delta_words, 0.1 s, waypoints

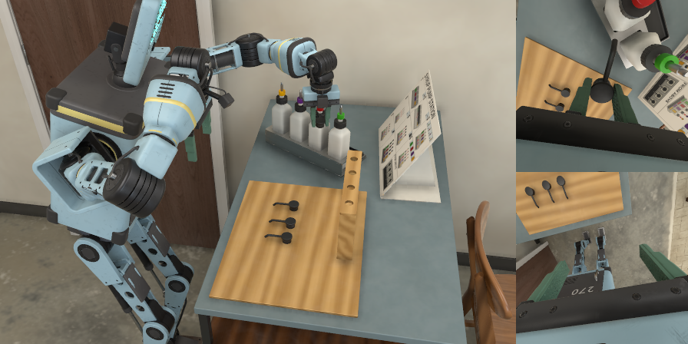R -168 739 1114, 0 100 0, -21 0 -98, 110. L 165 945 1519, 1 100 0, 100 -1 6, 32. Base. Camera 1172, -2 60 80, 100 4 0

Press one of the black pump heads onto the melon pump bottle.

R left 1 away 1 tipaway 0 L right 10 up 20 away 10 cw 9 close 32 B500500500
